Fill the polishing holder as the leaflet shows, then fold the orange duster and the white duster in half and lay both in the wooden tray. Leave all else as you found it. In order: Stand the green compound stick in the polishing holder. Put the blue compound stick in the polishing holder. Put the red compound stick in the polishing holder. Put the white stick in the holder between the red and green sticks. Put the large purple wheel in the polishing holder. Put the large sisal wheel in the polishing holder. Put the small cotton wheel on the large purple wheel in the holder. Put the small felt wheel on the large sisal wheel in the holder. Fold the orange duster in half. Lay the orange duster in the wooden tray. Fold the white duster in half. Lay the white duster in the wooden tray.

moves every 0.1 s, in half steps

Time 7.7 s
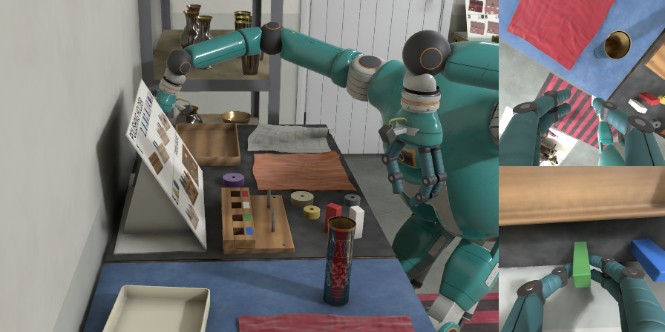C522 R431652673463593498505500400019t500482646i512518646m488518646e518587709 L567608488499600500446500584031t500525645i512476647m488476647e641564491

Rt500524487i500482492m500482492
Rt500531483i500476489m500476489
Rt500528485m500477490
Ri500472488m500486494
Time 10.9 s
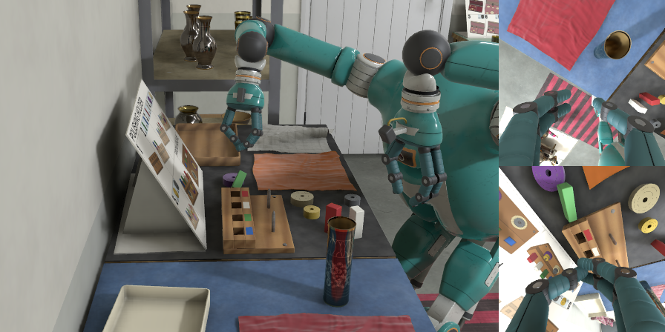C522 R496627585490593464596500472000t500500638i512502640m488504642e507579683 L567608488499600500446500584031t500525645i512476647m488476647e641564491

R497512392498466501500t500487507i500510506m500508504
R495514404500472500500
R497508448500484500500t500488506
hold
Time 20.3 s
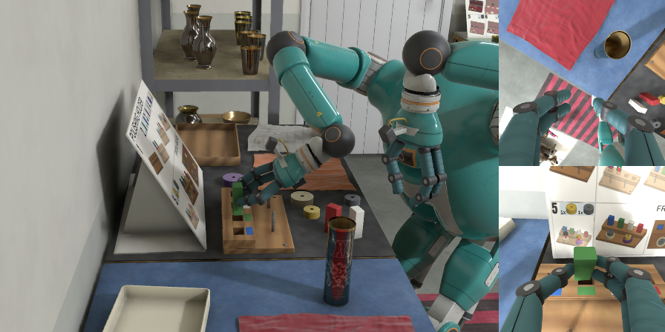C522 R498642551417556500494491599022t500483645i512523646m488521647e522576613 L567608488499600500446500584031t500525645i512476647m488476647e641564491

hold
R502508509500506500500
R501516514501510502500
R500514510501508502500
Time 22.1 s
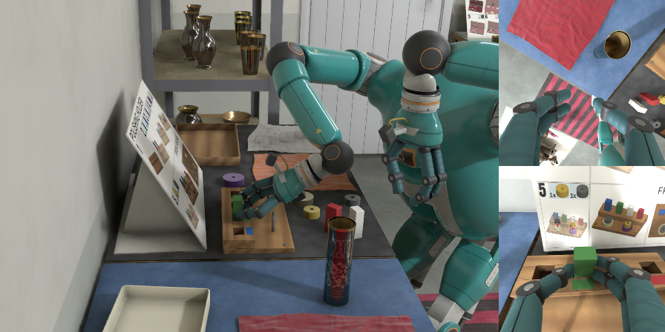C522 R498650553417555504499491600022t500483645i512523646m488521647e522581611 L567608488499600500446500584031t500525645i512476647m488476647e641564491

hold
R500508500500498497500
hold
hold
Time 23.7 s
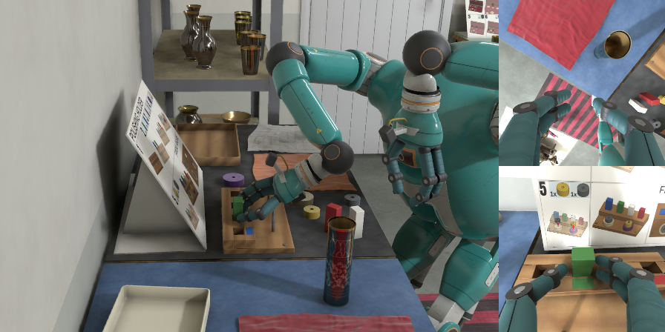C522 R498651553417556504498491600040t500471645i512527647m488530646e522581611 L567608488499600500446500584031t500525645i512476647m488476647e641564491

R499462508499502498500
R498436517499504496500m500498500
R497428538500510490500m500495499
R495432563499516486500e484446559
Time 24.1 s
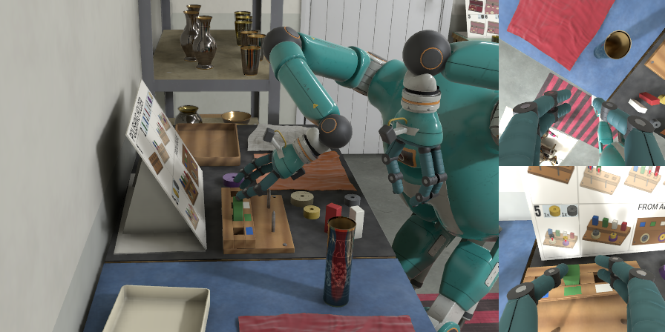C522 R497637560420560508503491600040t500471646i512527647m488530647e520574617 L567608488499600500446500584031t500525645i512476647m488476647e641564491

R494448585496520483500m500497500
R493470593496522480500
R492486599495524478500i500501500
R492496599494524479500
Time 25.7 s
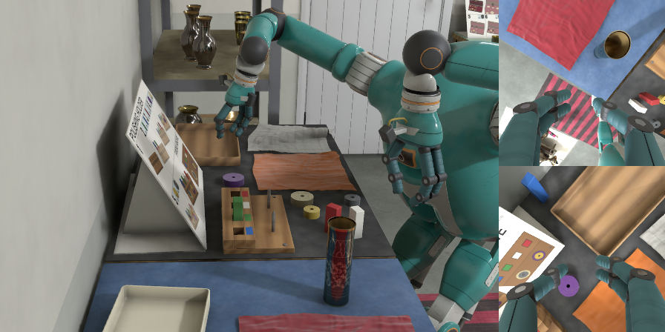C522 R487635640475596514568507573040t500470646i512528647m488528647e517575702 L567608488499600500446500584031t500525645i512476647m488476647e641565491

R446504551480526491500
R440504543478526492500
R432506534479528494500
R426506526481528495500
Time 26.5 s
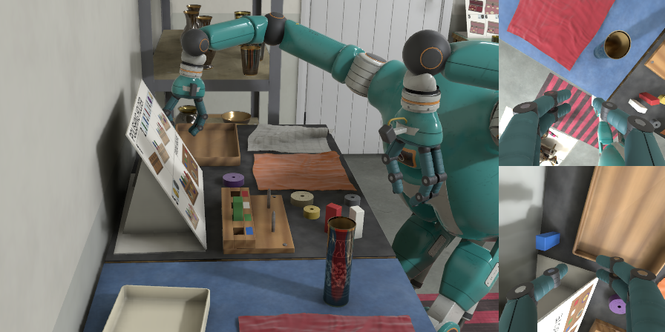C522 R454637649485598489592518534041t500470646i512529647m488529647e519579706 L567608488499600500446500584031t500525645i512476647m488476647e641564491

R402504497477530503500
R405506497478528502500
R418506497481524502500t500499500
R439504498487518503500
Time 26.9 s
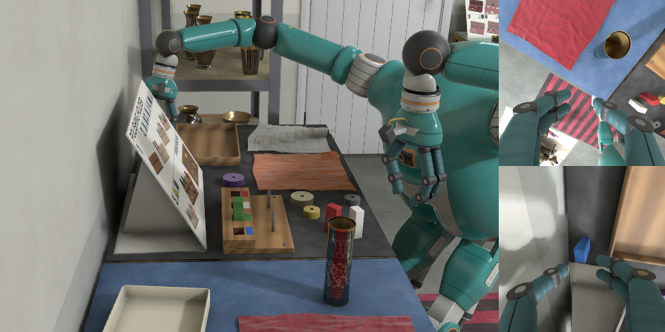C522 R435639648481596478597522513041t500470646i512529647m488529647e512580697 L567608488499600500446500584031t500525645i512476647m488476647e641564491

R463502499493512503500
R484500500
hold
hold
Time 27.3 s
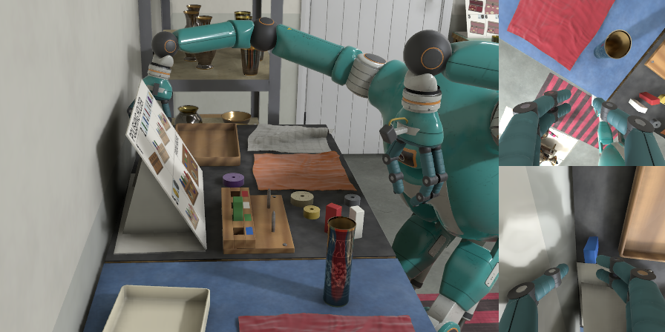C522 R432639648478595477597524509039t500472646i512529647m488529647e511581695 L568608488499600500446500584031t500525645i512476647m488476647e641564491

Rt500497500
R500502500t500496499
R506508498499498498500
R509518495t500497499i500499500m500499500
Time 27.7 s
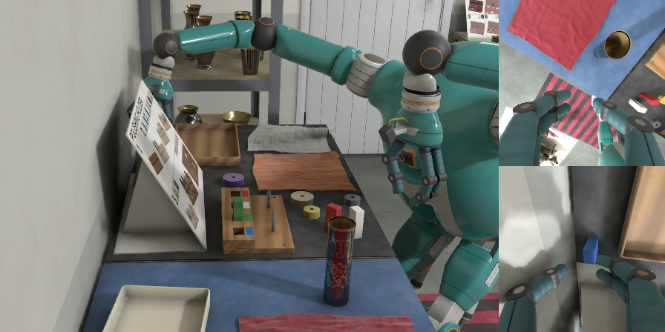C522 R433640648478595476596525509042t500469645i512529647m488529647e511581696 L567608488499600500446500584031t500525645i512476647m488476647e641564491

R509532495500498497500t500499500
R507540497t500502500i500498500m500498500
R504544499t500511498i500492498m500491498
R503540500t500501501i500499500m500499500
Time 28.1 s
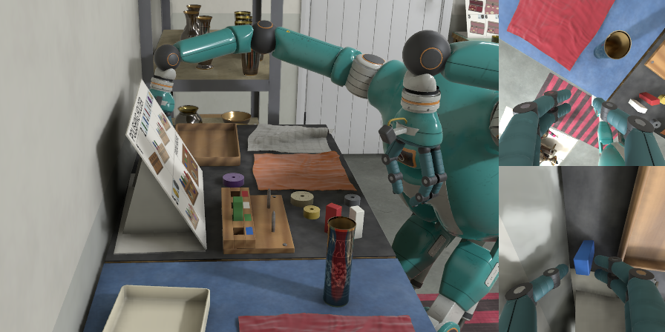C522 R434648647479595476597524510033t500474644i512525646m488524646e511584696 L567608488499600500446500584031t500525645i512476647m488476647e641564491

R500534500t500508498i500493498m500492498e497504497
R500524500t500498501i500502501m500502501e497502497
R500510500e499500498
Rm500504501
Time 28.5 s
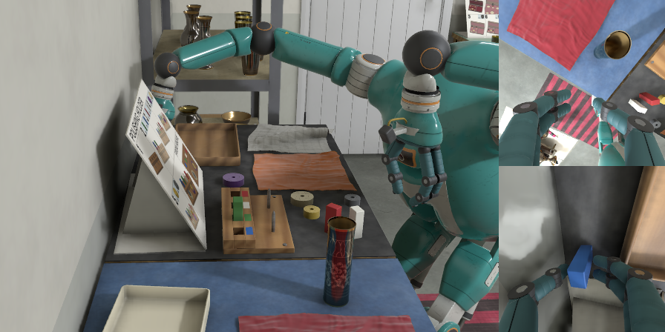C522 R434653647479595476597524510034t500474645i512525646m488524647e511584696 L567608488499600500446500584031t500525645i512476647m488476647e641564491

hold
Rt500508500i500492500m500491500
Rt500511500i500488500m500488500
Rt500511500i500488500m500488500
Rt500503499i500497499m500497499
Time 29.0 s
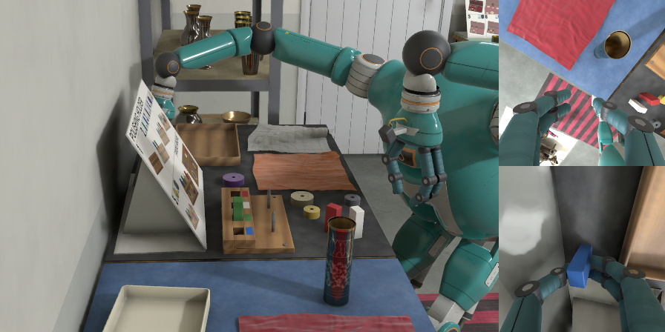C522 R434652647479595476597524510019t500481646i512518647m488517647e511584696 L567608488499600500446500584031t500525645i512476647m488476647e641564491

Rt500513495i500490496m500490496
Rt500525487i500482491m500481491
Rt500530482i500476488m500476488
Rt500527484i500475488m500481490
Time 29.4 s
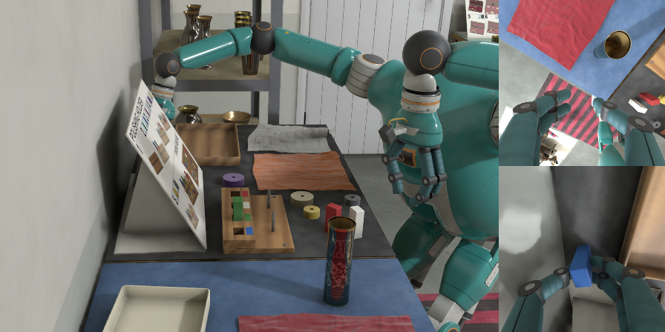C522 R434652647479595476597524510009t500487643i512518646m488509644e511584696 L567608488499600500446500584031t500525645i512476647m488476647e641564491

Rt500525486i500470486m500485493
Rt500521490i500471487m500488496
Rt500516494i500475490m500493498
Rt500515494i500476490m500494498
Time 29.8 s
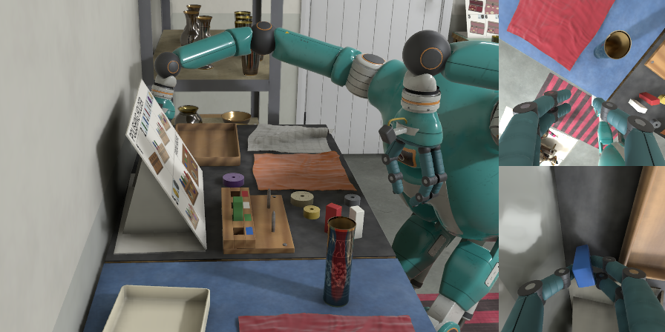C522 R434652647479595476597524510008t500488642i512518647m488508644e511584696 L567608488499600500446500584031t500525645i512476647m488476647e641564491

hold
R500494500
R501482502
R513460500
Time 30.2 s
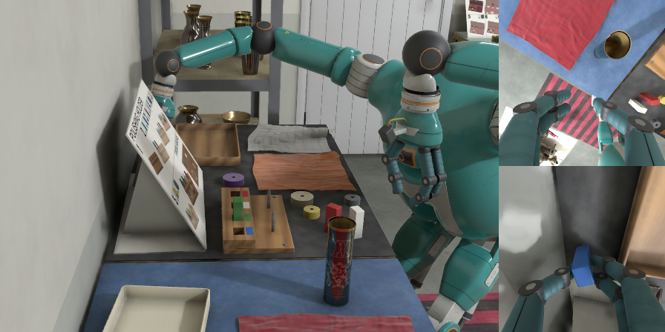C522 R434651647479595476597524510008t500487643i512518647m488508644e511584696 L567608488499600500446500584031t500525645i512476647m488476647e641564491

R531440500
R555432502502502499500t500518492i500475489m500493497
R579440506502504496500t500521490i500472487m500490496
R595458506502504496500t500523487i500470485m500488494
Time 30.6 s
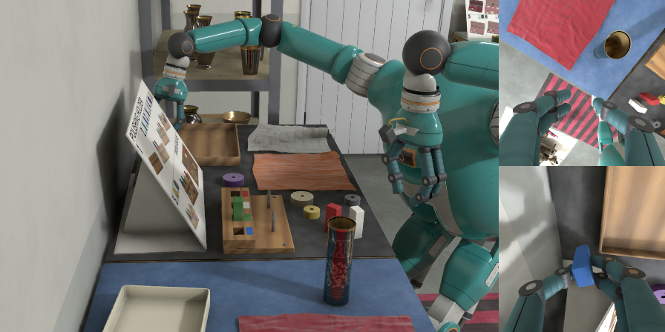C522 R445638648480595477597523509008t500488643i512518647m488508644e517580705 L567608488499600500446500584031t500525645i512476647m488476647e641564491

R602474505501504494500t500524486i500468484m500487494
R607484499501504494500t500525486i500467484m500486494
R606488489502504493500i500467483
R596490466502504493500
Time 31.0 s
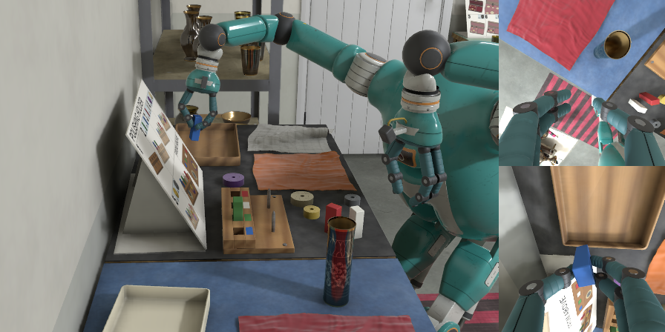C522 R468633647482596479598520506007t500488643i512518647m488507644e526581716 L567608488499600500446500584031t500525645i512476647m488476647e641564491

R579490439502506493500
R557490415501506492500
R535492400501504492500t500524487m500488494e454476437
R521494393501504494500e452468421
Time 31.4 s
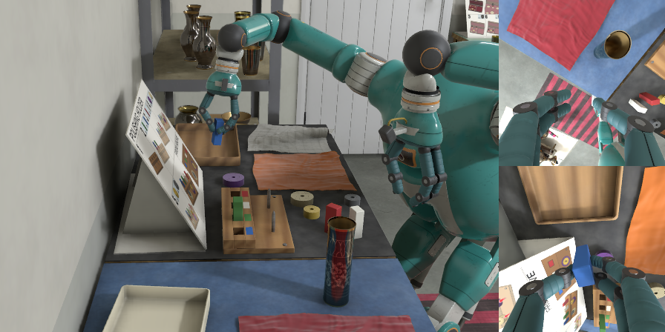C522 R481631631486597481599515502007t500488643i512518647m488507644e521578709 L567608488499600500446500584031t500525645i512476647m488476647e641564491

R516490392502504496500t500523487m500489495
R514490393501504494500
R513492392501504494500
R514492393499504496500
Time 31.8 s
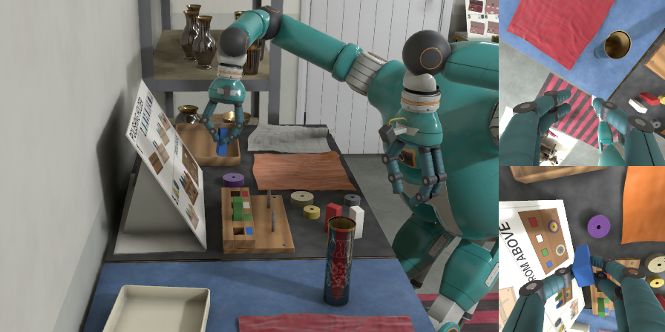C522 R485629607489598483599511499007t500488643i512518647m488507644e512572689 L567608488499600500446500584031t500525645i512476647m488476647e641564491

R514492393499504496500e478480402
R514492393499504496500
R513490392500504497500
R514492393502506496500
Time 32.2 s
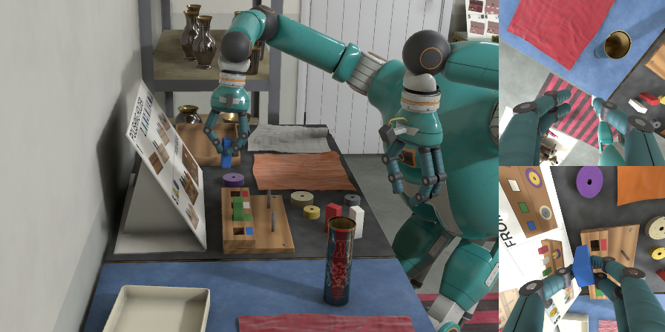C522 R488628584492598484600508496007t500488643i512518647m488507644e508569667 L567608488499600500446500584031t500525645i512476647m488476647e641564491

R514492393502506496500e505494391
R515492391499504496500e512496390
R514494393499504496500t500523488m500490495e517506394
R514504396499504496500e521516393
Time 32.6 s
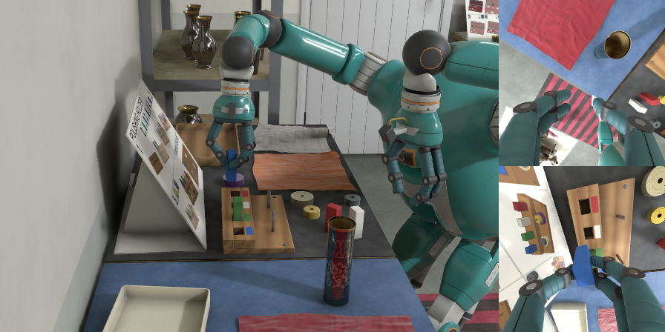C522 R491626561495599485600504492007t500488643i512518647m488507644e510569642 L567608488499600500446500584031t500525645i512476647m488476647e641564491

R512518397500504497500e529524392
R511534409499504498500
R509556428499504498500
R503560456t500522488i500467482m500491496
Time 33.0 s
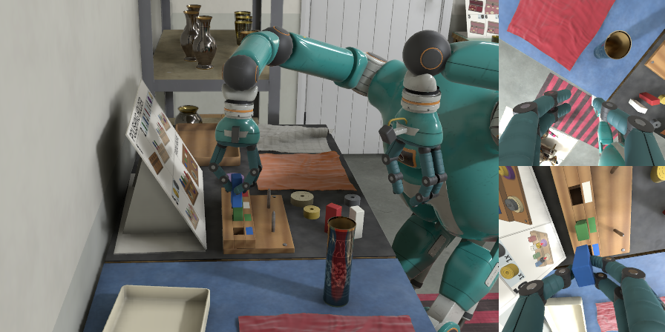C522 R494634541497599485599502489007t500488643i512518647m488507644e516576622 L567608488499600500446500584031t500525645i512476647m488476647e641564491

R501546479
R499526496
hold
hold
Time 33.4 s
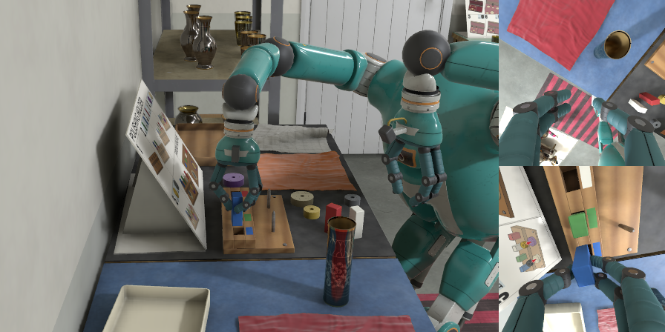C522 R494641539497599485599502489007t500488643i512518647m488507644e516581619 L567608488499600500446500584031t500525645i512476647m488476647e641564491

hold
R507500492502502499500
R513500487503504500500
R510504490501504502500
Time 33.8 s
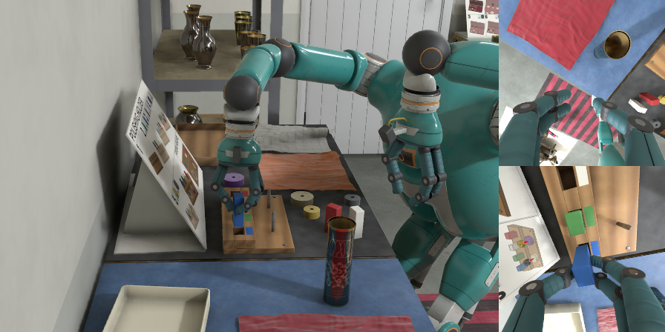C522 R495641537497599486599502487007t500488643i512518647m488507644e517581617 L567608488499600500446500584031t500525645i512476647m488476647e641564491

R503508497
R500514500t500522489i500466481m500491497
R498516501
R500520500e499504496
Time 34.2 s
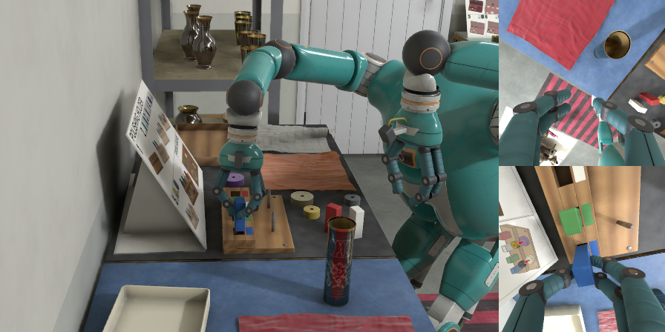C522 R495643537496599486599502486007t500488643i512518647m488507645e517582617 L567608488499600500446500584031t500525645i512476647m488476647e641564491

R500522500e500502497
R502520499t500521489i500467482m500493497
R501522502
R501514502t500520490i500468482m500494497
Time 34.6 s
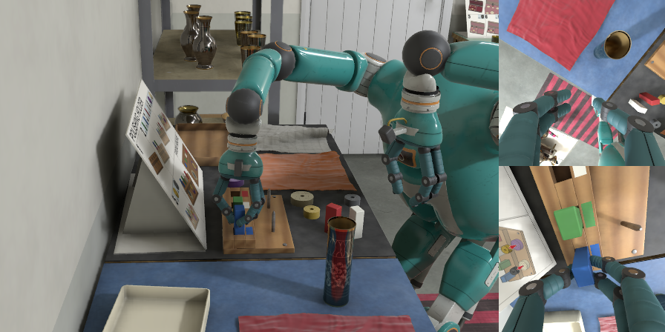C522 R495648537496599486599502486007t500488643i512518646m488507645e516583617 L567608488499600500446500584031t500525645i512476647m488476647e641564491

R501508502m500495498
hold
hold
hold
Rt500510496i500483493m500497499
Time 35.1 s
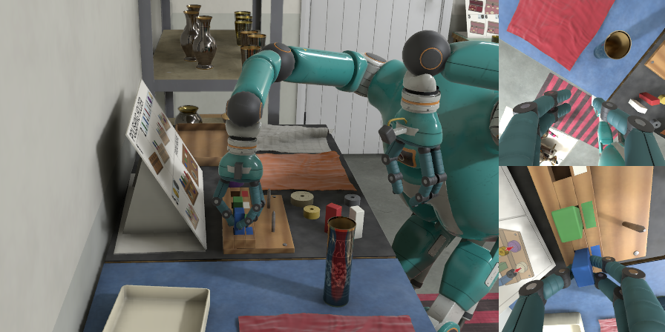C522 R495649537496599486599502486007t500488643i512518646m488507645e516584617 L567608488499600500446500584031t500525645i512476647m488476647e641564491

Rt500499500i500499500m500499500
Rt500499500i500501500m500502500
Rt500498500i500503500m500503500
R500500500t500497500i500504500m500505500
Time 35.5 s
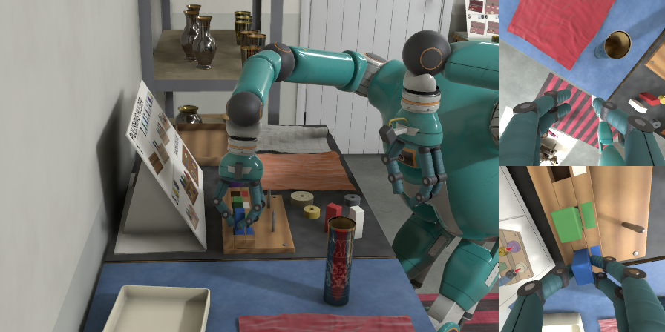C522 R495649537496599486599502486011t500485644i512520647m488508645e516584617 L567608488499600500446500584031t500525645i512476647m488476647e641564491

Rt500493501i500506500m500513501
Rt500493501i500504500m500516502
Ri500501500m500516501
Rt500497501i500499500m500507501
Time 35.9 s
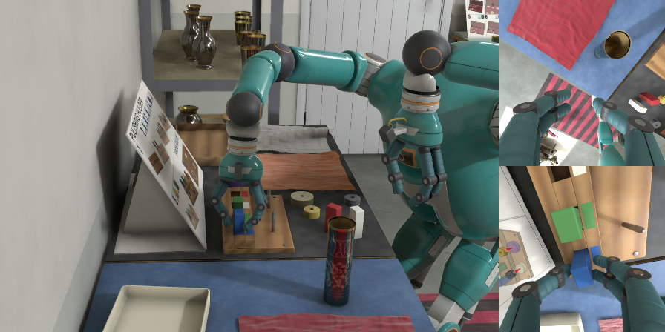C522 R495649537496599486599502486028t500478645i512524647m488522646e516584617 L567608488499600500446500584031t500525645i512476647m488476647e641564491

Rm500501501
R500494500m500498500
R503480500i500499500
R513462503502492499500t500499500i500500499
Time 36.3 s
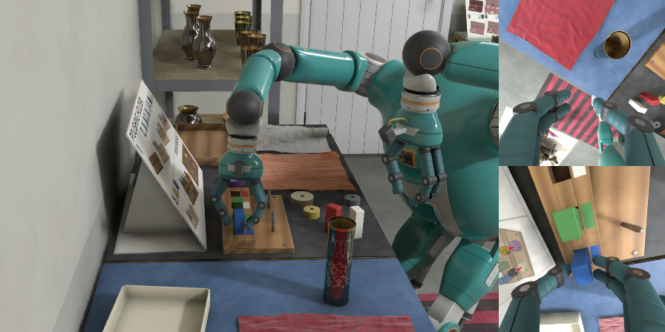C522 R496647537496599486599502486029t500477646i512523647m488524647e516583617 L567608488499600500446500584031t500525645i512476647m488476647e641564491

R528446509503484500500
R544448513504474499500t500498500i500501500m500501500
R557460516504468499500
R562478519506464501500t500498500i500502500m500502500e498476517
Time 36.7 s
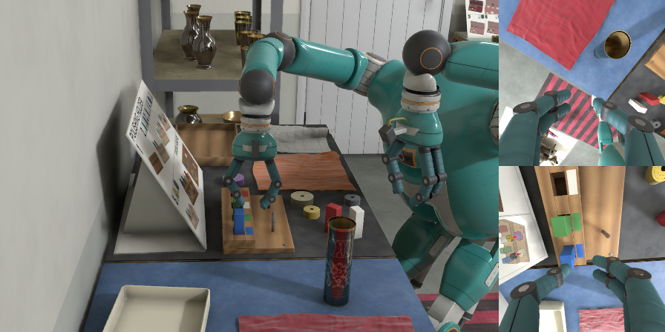C522 R504637540499599488600502504031t500475646i512524646m488524646e516577620 L567608488499600500446500584031t500525645i512476647m488476647e641564491

R565488520506462501500e501474514
R565498520507462499500t500498500i500502500m500502500
R565502517507464499500
R566506518506462501500t500498500i500502500m500502500
